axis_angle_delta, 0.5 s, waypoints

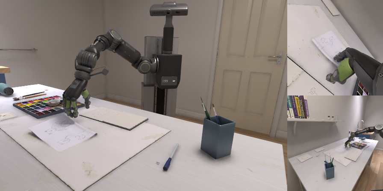R 453 -493 65, -21 13 -97, 73 -64 -24, 57, tips 16 13 113, 24 84 113, 6 88 114, -11 88 111, -28 87 96. Camera 1197 -370 317, -95 18 -25, 18 98 2

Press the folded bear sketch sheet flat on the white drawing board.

position: -0.2 0.3 -2.8; rotation: 0.59 -0.48 -0.65 6.2; gripper: 5.7; thumb: 0.0 0.0 0.0; index: 0.0 0.3 -0.1; middle: 0.0 0.0 0.0; ring: 0.0 0.0 0.0; little: 0.0 0.1 0.0
